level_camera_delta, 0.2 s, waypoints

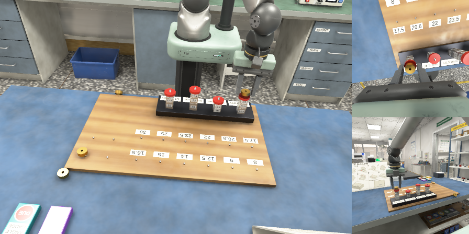R 237 459 671, 0 100 0, -99 0 15, 35. Base. Camera 579, 3 65 76, 100 -5 0

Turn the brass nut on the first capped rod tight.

R500500500500504500465 B500500500
